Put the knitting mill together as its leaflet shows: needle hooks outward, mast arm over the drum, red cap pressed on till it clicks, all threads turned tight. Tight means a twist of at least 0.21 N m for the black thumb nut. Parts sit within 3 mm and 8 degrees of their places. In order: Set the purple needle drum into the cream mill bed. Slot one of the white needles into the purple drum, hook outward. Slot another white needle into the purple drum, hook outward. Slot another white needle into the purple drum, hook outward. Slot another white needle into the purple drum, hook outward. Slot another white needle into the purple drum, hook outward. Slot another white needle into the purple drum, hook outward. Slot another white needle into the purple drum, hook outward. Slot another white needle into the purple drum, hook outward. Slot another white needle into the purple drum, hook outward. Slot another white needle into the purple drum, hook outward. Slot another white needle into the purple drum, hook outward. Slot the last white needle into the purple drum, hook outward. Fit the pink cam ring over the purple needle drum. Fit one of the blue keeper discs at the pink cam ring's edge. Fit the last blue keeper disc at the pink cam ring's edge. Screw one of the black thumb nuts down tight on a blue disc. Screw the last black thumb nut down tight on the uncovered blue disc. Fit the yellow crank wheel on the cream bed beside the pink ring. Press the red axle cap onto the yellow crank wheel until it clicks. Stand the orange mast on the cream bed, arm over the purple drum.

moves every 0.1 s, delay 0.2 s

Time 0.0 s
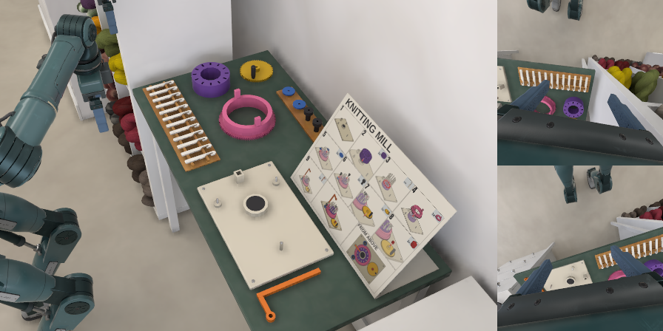C548 R418704474500600500467500594110e402662401 L407706570500600500467500595110e334664582

hold
B502499500
B506495500
B512489500
B518483501
B523478501
B528474501
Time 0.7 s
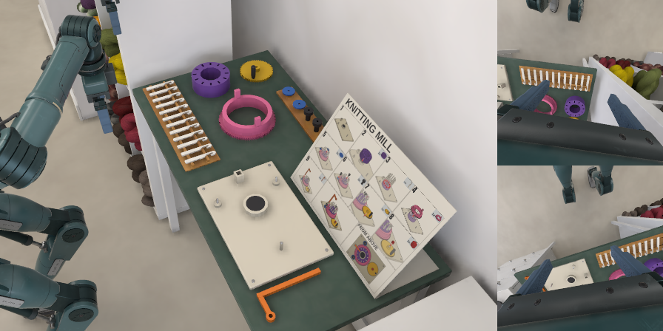C548 R422704473500600500467500594110e405662400 L411706569500600500467500595110e337664581

B533471501
B536468502
B539465502
B541463501
B542462501
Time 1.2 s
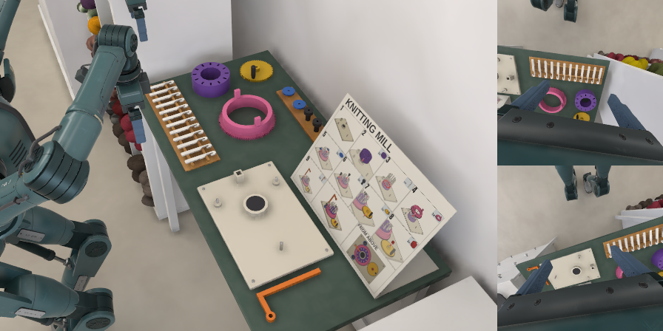C548 R445704464500600500467500594110e429662391 L433706559500600500467500594110e360664570

B541462502
B540463502
B538465501
B536468501
B532471501
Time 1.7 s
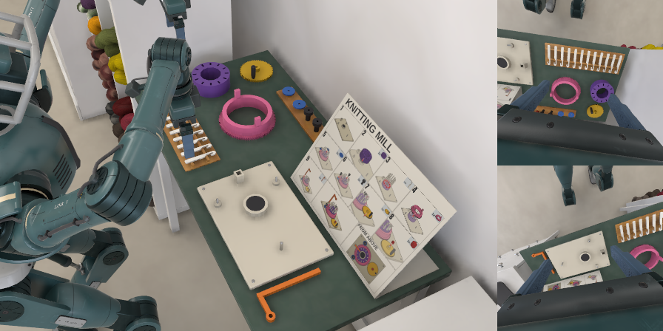C548 R471704452500600500466500594110e457662380 L460706548499600500466500594110e387664559

B528475501
B523479501
B518484501
B512489501
B506495500
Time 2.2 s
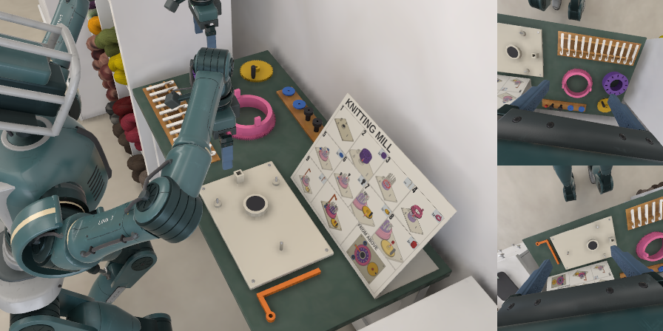C548 R489704446500600500466500594110e474663373 L477706542499600500466500594110e404664552

hold
hold
hold
hold
R499505491500501500460 L500509507500499500460
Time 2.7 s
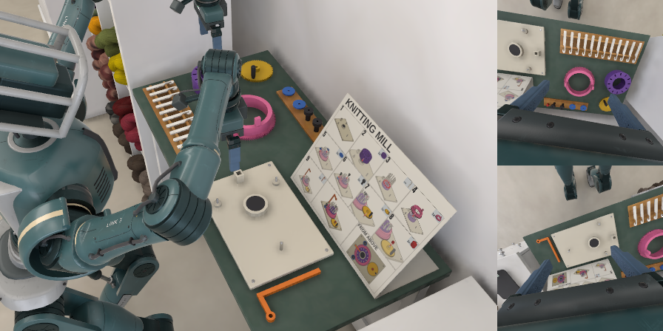C548 R490704445500600500466500594110e476663372 L478706541500600500466500594110e405664551

R498510482500502500460 L500519516500498500460
R497516470500504500460 L501531526500496500460
R496521462500505500460 L502538533500496500460e498525519
R495524456500505500460 L502542537500495500465e498528519
R495525455500505500460 L501543538500495499500e498530518
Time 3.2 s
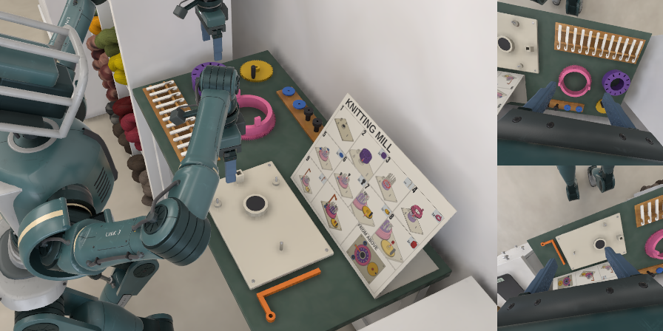C548 R489710434500600500471500596081e475667360 L479717551499600500462500592078e405671557

R495525454500506500460 L501544537500495499500e498528515
R494525454500506501468 L501544537500495500500e500526512
R495525454500506501500 L502543537501495500500e502527511
R495525455499505500500 L501543537501495499500
R495523459499505500500 L501544537501495499500
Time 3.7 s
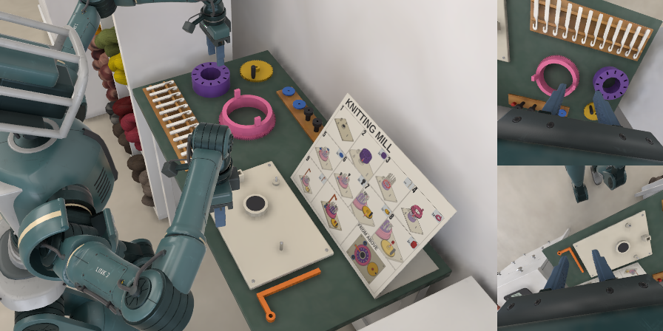C548 R487723409500600501481499598036e468681337 L479740570500600500453500588052e405686564

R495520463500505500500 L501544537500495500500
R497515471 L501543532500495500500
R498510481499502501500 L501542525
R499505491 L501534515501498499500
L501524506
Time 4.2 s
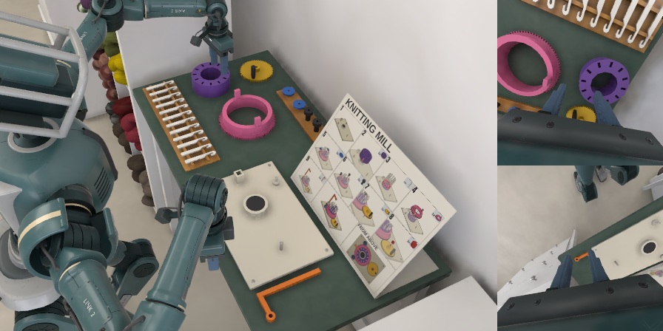C548 R485733392500600501487499599031e459696324 L479763588500600500446500584052e408698566

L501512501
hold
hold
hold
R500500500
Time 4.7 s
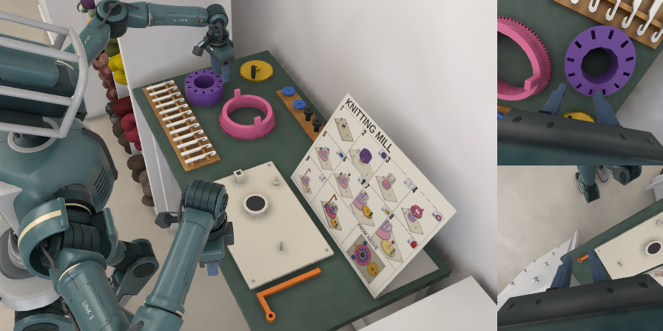C548 R485733392500600500488500599031e458697323 L480770589500600501446500584052e409701567

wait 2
L493498499500492500500
L485497499500483500500
L474494499499471500500
L467492498499462500500
L462491497499456500500
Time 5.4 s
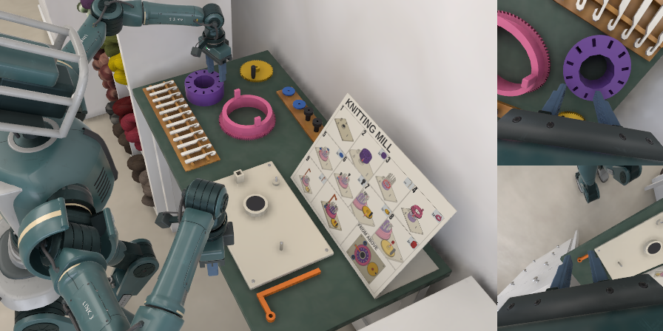C548 R485733392500600500488500599031e458697323 L476769589500600501433500574052e406700568

L462492497499455500500
L466499498499460501500
L473507498499469501500
L484514499500481501500
L493515500500492500500
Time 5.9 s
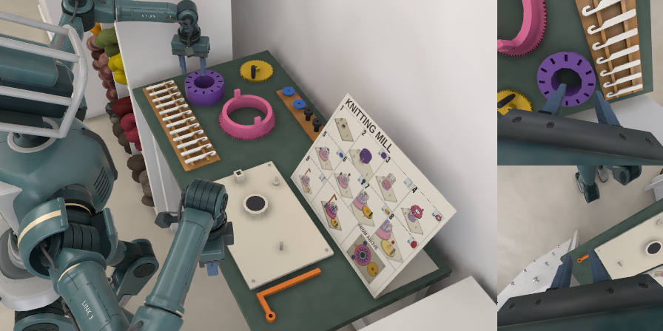C548 R485733392500600500488500599031e458697323 L457766588500600500400500509052e386700572

L498511500500498500500
L500504500
hold
hold
L500500500
hold
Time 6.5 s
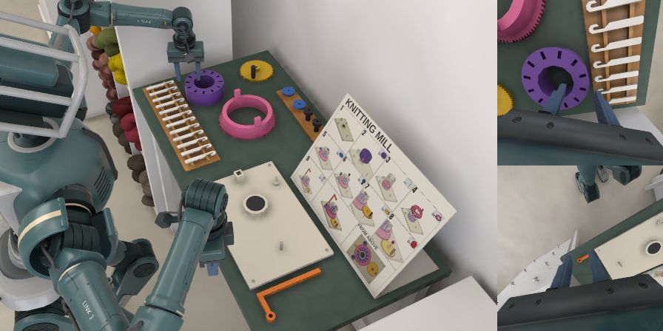C548 R485733392500600500488500599031e458697323 L454771588500600500400500497052e382702573

hold
L500506500
L500513500e501509501
L500518500
L500519500
L500515500
L500512500
L500507500
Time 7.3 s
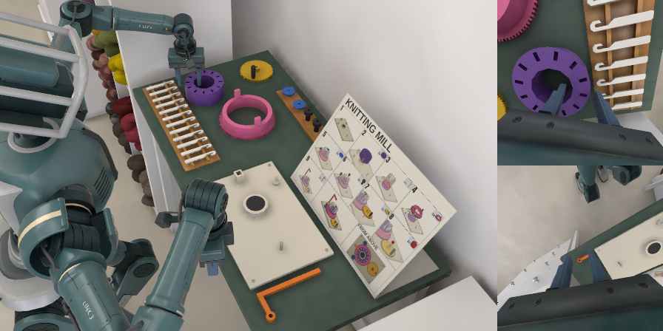C548 R485733392500600500488500599031e458697323 L454778588500600500400500497052e383705573

hold
hold
L500499500499500500460
L500499500499500500460
L500500500500500500460
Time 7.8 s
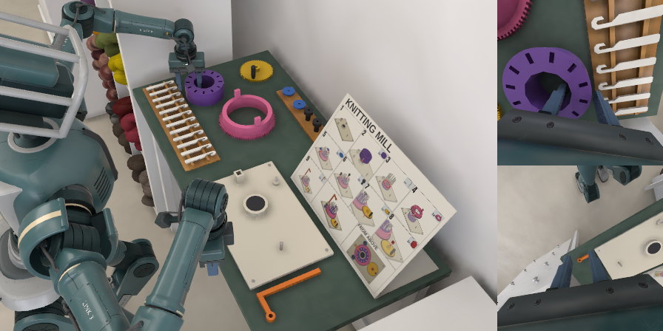C548 R485733392500600500488500599031e458697323 L454781587500600500400500497052e383706573

L500500500500500500463
hold
hold
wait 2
L500490500
L500478500
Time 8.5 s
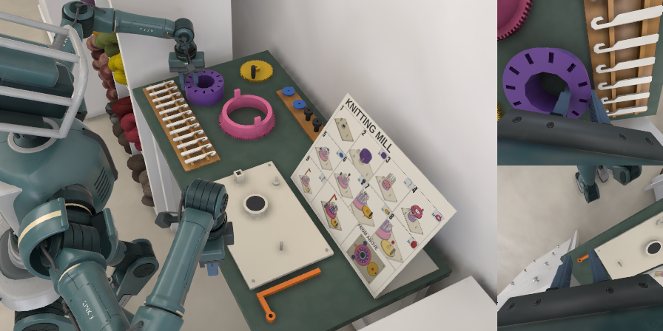C548 R485733392500600500488500599031e458697323 L454781588500600500400500497031e383706573

L501462499
L502453496
L507458485500504499500
L512471472500509500500
L518485460501513500500e514489498
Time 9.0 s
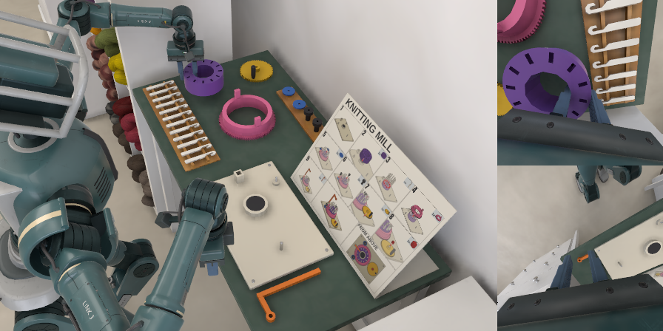C548 R485733392500600500488500599031e458697323 L454767587500600499400500497031e381703573

L522494453500514500500e519489497
L522499450500515500500e523490496
L522500450500515499500e525492495
L523499450500515499500e527492494
L523499450499515499500e530492492
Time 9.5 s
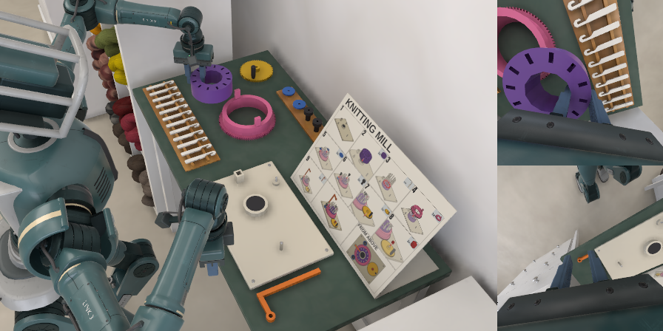C548 R485733392499600500488500599031e458697323 L463760567499600500402499519031e389698572

L523499450499515499500
L522499451500515500500
L523499450500515500500
L523499450500515499500
L522500450499515499500e535494480
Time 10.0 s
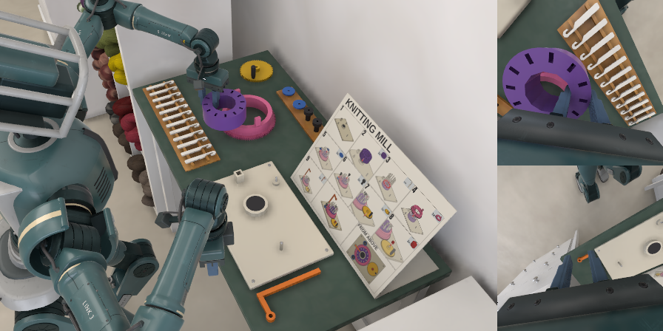C548 R485733392500600500488500599031e458697323 L476760538499600501412499548031e410694565

L522502451499515499500e536496477
L523504451500515500500e536497474
L523505450500515500500
L522504450499515499500
L522505451499515499500
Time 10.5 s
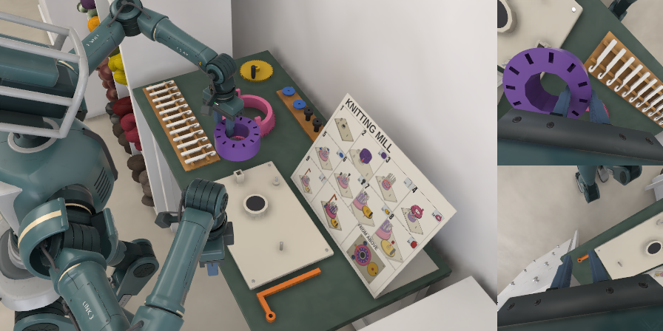C548 R485733392500600500488500599031e458697323 L487761514499600500426499568031e426692555

L522504451500515499500
L522505451500515499500
L520509456499513499500
L516513464499511499500e520510469
L510516478500507500500e512508479
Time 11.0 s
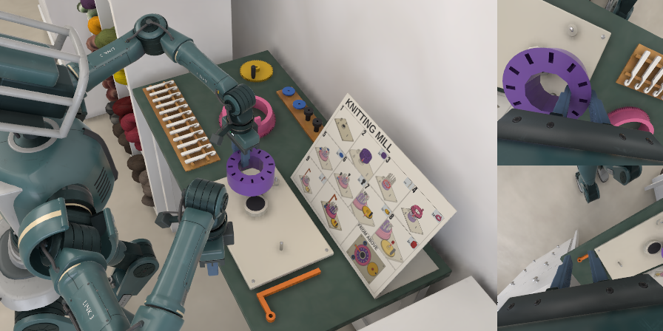C548 R485733392500600500488500599031e458697323 L499764488500600501448499585031e443695536

L505515491
L502510498499501499500
L500503500
hold
hold
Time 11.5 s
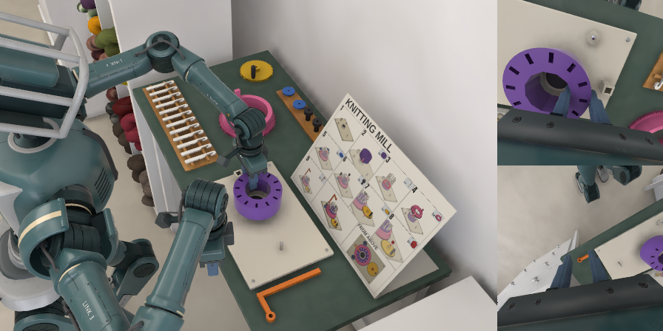C548 R485733392500600500488500599031e458697323 L504772478500600500458499591031e450700527

hold
L498502500499500500500
L496504499
L497506499499501500500
L499505499
L500505500
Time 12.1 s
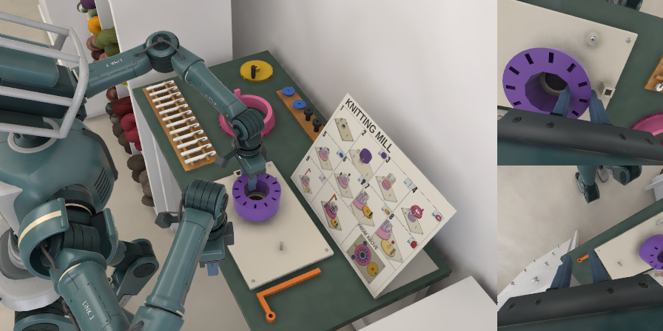C548 R485733392500600500488500599031e458697323 L503773478500600500458500591031e449700528

L500504500
L500503500
hold
L500499500
hold
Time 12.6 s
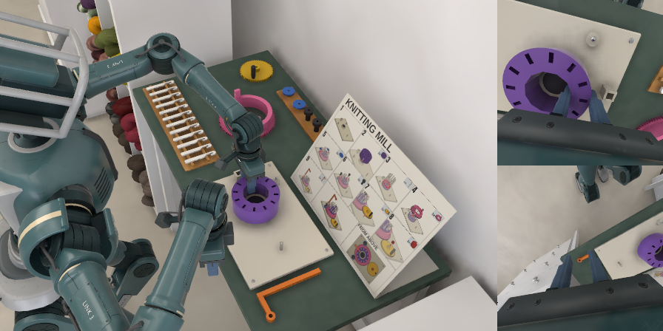C548 R485733392500600500488500599031e458697323 L502775477500600499459500591031e450702527

L500499500
L500504500
L500508500
L500506500
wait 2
L500500500500500500511
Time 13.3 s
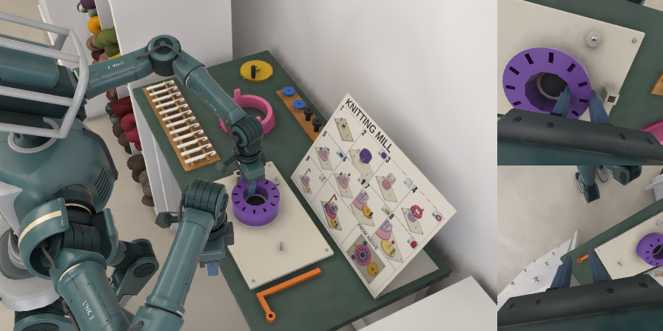C548 R485733392500600500488500599031e458697323 L502778477500600499459500591031e450703527

hold
hold
hold
L500495500
L500483500
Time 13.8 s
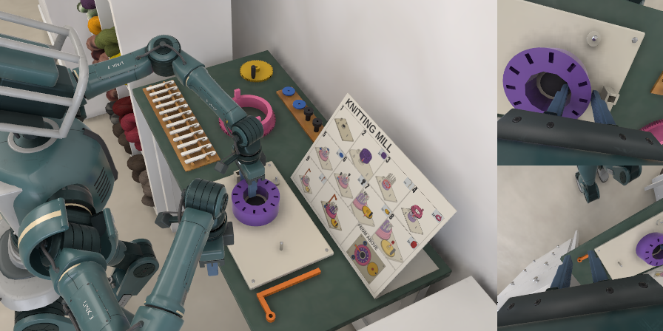C548 R485733392500600500488500599031e458697323 L502778477500600499459500591042e450703527

L497473502500494500500
L493469506500484500500
L489476511500471500478
L484488516500459501500e487482516
L480498519500451501500e485486519
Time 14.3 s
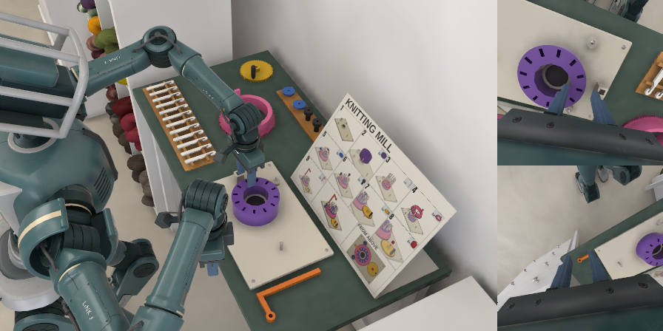C548 R485733392500600500488500599031e458697323 L501767479500600499445501584041e448698529

L479501520500447500500e484488520
L478503520500445500500e483490520
L478503520500445500500e483489518
L479503520500445501500e482489517
L479502520500445500500
